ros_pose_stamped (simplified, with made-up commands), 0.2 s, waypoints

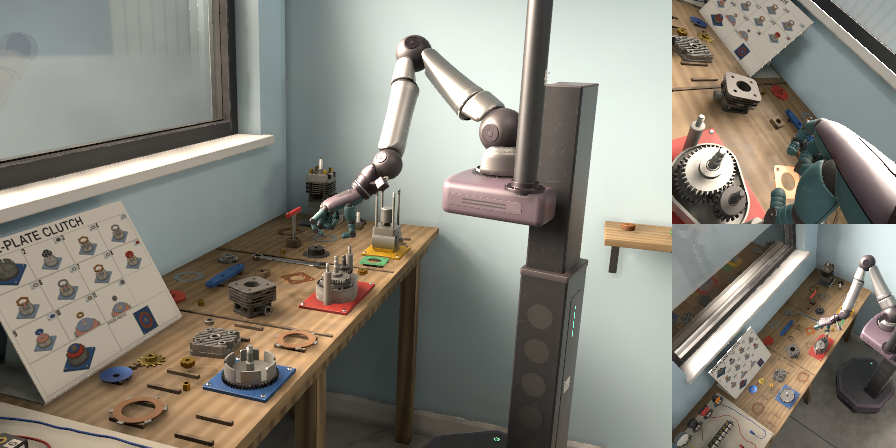R 390 269 135, 9 14 -99, 73 66 16, 27, tips 17 18 106, 16 76 108, 6 44 74, -10 40 66, -21 39 59. Base. Camera -559 1616 618, 55 -79 -26, -82 -57 1
pose: {position: {x: 0.3901, y: 0.2690, z: 0.1352}, orientation: {x: 0.403, y: 0.911, z: 0.080, w: 0.012}}
gripper: {position: 0.0273}
thumb: {thumb_x: 0.0167, thumb_y: 0.0176, thumb_z: 0.1063}
index: {index_x: 0.0165, index_y: 0.0762, index_z: 0.1080}
middle: {middle_x: 0.0065, middle_y: 0.0436, middle_z: 0.0737}
ring: {ring_x: -0.0097, ring_y: 0.0399, ring_z: 0.0656}
little: {little_x: -0.0210, little_y: 0.0394, little_z: 0.0594}
base: {forward: 0.0000, left: 0.0000, turn_left: 0.000}

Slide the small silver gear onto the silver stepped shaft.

pose: {position: {x: 0.5014, y: 0.2691, z: 0.1309}, orientation: {x: 0.544, y: 0.794, z: 0.250, w: 0.104}}
gripper: {position: 0.0269}
thumb: {thumb_x: 0.0166, thumb_y: 0.0176, thumb_z: 0.1063}
index: {index_x: 0.0168, index_y: 0.0758, index_z: 0.1077}
middle: {middle_x: 0.0065, middle_y: 0.0433, middle_z: 0.0734}
ring: {ring_x: -0.0098, ring_y: 0.0399, ring_z: 0.0648}
little: {little_x: -0.0210, little_y: 0.0394, little_z: 0.0593}
base: {forward: 0.0002, left: 0.0000, turn_left: 0.000}
